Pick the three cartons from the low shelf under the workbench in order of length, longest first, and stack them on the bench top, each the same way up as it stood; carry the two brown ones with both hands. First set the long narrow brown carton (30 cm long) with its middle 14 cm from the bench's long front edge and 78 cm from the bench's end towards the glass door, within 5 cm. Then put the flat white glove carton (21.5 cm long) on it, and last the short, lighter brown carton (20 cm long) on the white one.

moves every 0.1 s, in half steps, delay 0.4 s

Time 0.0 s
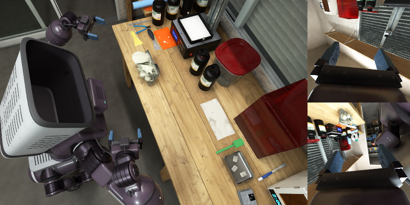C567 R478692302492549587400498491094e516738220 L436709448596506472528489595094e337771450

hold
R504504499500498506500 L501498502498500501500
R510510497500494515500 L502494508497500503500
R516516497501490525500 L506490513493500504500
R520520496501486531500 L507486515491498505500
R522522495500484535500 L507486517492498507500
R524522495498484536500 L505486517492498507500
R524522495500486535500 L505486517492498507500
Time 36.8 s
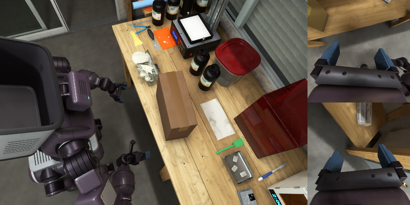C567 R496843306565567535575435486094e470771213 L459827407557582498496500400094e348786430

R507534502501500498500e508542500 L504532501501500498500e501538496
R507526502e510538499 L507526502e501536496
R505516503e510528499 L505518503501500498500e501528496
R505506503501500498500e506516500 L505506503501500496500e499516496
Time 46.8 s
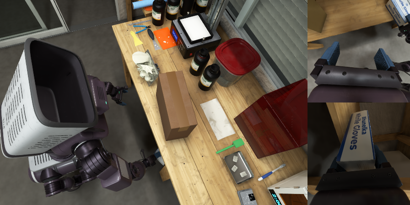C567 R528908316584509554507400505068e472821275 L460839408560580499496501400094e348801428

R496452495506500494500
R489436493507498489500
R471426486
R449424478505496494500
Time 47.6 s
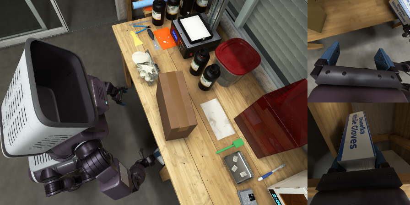C567 R525896315584502555502400501065e476816255 L460839408560580498496501400094e348801428

R436412463503484497500
R440410460503478497500
R443408459503474497500
R445406458503474497500e527420437
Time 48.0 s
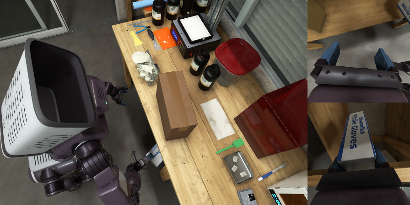C567 R511880308581502558502400501065e477806234 L460839408560580498496501400094e348801428

R446406460503474497500e528418448
R446408460501474498500e525416453
R446408460501472498500
R447408462503472497500
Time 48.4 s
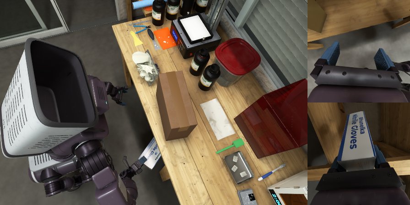C567 R498861300572502570502400501065e479792217 L460839408560580499496501400094e348801428

R449406463503474497500
R449408463504476499500
R457420469504478499500
R468438476502482499500
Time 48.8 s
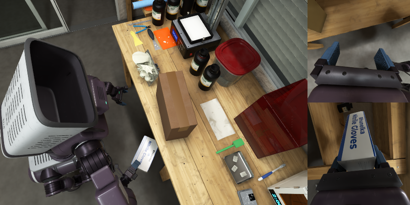C567 R486842292557502582501400502065e485773206 L460839408560580499496501400094e348801428

R481464487502490499500
hold
hold
R500498500503500497500
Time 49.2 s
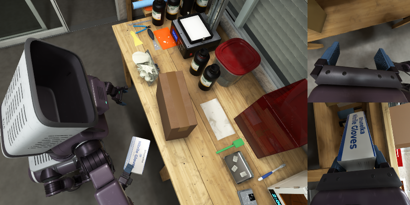C567 R476824285541501591501400501065e488755200 L460839408560580499496501400094e348801428

hold
hold
R500496500504500499500 L500496500
R502488501e495490497 L502488501e501496498
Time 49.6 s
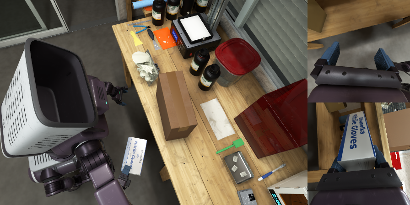C567 R474820283537502593501400501065e489750199 L460839408560580499496501400094e348801428

R502478501503500497500e488478493 L502478501e501488496
R502470499e481468491 L502470501501500498500e501480496
R500464500503500497500e476464489 L502464499e499474498
R502454501e473456487 L502456501e502468499
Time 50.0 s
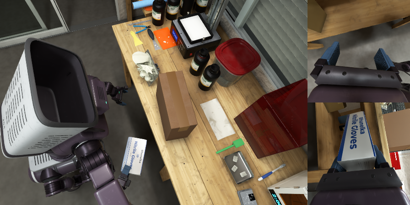C567 R473819283537501593500400500065e489750199 L460839408560580499496501400094e348801428

R501446502503500497500e471448486 L502446501499500498500e502464499
R500440500503500497500e471442486 L500440500e500462500
R500440500e471444486 L502442499e502462501
R501448502503500497500e469448487 L500448500e502462499
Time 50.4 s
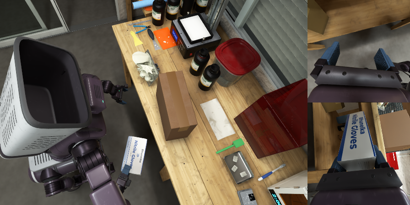C567 R474814283537500593499400500065e485744197 L461833408561579499496502400094e349798427

R501450502e467454487 L500452500500500500500e499462498
R500452500e467454487 L500454500e499462498
R500454500e467456489 L500456500502500499500e500460500
R498456501504500499500e467458489 L498458501e499460498
